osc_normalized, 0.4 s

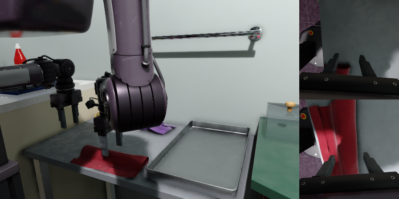R 305 4 764, 0 0 -100, 100 -2 0, 70. L 324 211 821, 0 0 -100, 100 -3 0, 50. Base. Camera -257 -432 1104, 86 44 -25, 44 -90 -4

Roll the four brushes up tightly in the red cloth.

[0.001, 0.000, -0.127, 0.000, 0.000, 0.000, -0.27, 0.000, 0.000, 0.000, 0.000, 0.000, 0.000, 0.09, 0.000, 0.000, 0.000]
